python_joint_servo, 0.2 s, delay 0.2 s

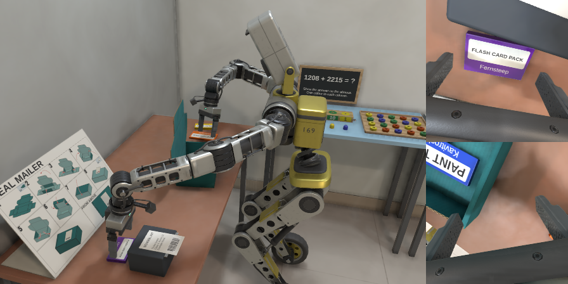R joints 98 31 -92 115 -85 73 36, 377 -18 872, 7 27 -96, 76 -64 -12, 96. L joints 98 65 -116 35 111 -75 -26, 457 651 810, 14 1 -99, -11 99 0, 110. Torso joints 285. Base. Camera -21 1339 1565, 23 -85 -47, -96 -26 0
right.servo_j([1.716, 0.538, -1.611, 2.010, -1.488, 1.271, 0.626])
right.gripper.move(0.096)
left.servo_j([1.708, 1.128, -2.016, 0.614, 1.932, -1.314, -0.449])
left.gripper.move(0.110)
torso.move(0.285)
base.move(0.000, 0.000, 0.000)

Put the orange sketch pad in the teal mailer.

right.servo_j([1.754, 0.640, -1.661, 1.980, -1.460, 1.346, 0.771])
left.servo_j([1.708, 1.127, -2.016, 0.614, 1.932, -1.315, -0.449])
